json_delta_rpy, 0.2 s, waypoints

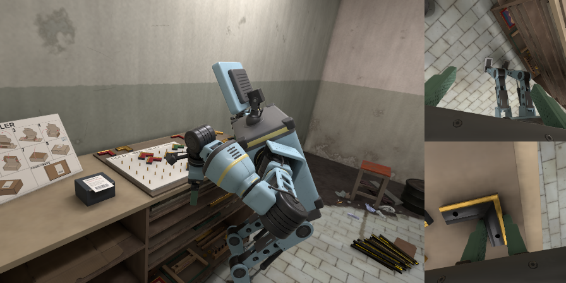R 92 -684 886, 0 0 -100, -66 -75 0, 25. L 371 382 1043, 1 -26 -97, 0 -97 26, 110. Base. Camera 367 1129 1486, -5 -94 -34, -99 1 11

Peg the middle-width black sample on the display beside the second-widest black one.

{"right": {"position": {"x": 0.0, "y": 0.0, "z": 12.0}, "grip": 0.00}, "base": {"forward": 0.1, "left": 0.0, "turn_left": 0.0}}
